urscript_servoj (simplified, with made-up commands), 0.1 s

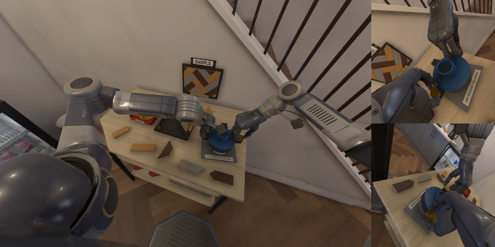R joints 30 87 -84 66 121 -87 -78, 502 -88 113, 0 -1 -100, -42 91 -1, 22, tips 15 27 124, 24 64 126, 6 64 125, -10 40 61, -21 39 55. L joints 38 94 -91 113 62 -68 62, 467 64 113, -1 1 -100, -94 33 1, 22, tips 15 -28 124, 24 -65 125, 6 -65 125, -10 -40 61, -21 -40 54. Torso joints 494. Base. Head 20 47. Camera 109 28 555, 64 23 -73, 34 -94 0
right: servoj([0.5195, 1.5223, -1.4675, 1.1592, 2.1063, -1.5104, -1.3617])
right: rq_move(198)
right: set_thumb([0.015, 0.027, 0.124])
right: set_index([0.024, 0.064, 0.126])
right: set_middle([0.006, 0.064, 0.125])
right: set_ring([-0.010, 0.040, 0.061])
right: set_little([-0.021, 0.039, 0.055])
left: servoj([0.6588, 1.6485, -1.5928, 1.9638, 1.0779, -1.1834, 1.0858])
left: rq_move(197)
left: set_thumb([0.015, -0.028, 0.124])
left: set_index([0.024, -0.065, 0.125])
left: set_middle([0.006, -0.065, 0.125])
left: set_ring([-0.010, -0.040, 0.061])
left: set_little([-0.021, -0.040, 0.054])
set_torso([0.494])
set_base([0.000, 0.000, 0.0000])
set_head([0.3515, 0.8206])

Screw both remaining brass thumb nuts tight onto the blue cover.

right: servoj([0.6558, 1.5257, -1.4966, 1.3649, 2.0399, -1.2589, -1.0129])
right: rq_move(238)
right: set_thumb([0.017, 0.042, 0.120])
right: set_index([0.023, 0.055, 0.123])
right: set_middle([0.006, 0.059, 0.123])
right: set_ring([-0.010, 0.041, 0.058])
right: set_little([-0.021, 0.039, 0.054])
left: servoj([0.7527, 1.7224, -1.6634, 1.9076, 1.3459, -0.8677, 0.5863])
left: rq_move(236)
left: set_thumb([0.015, -0.042, 0.120])
left: set_index([0.022, -0.058, 0.123])
left: set_middle([0.006, -0.060, 0.123])
left: set_ring([-0.010, -0.041, 0.058])
left: set_little([-0.021, -0.040, 0.052])
set_torso([0.497])
set_head([0.3497, 0.8208])
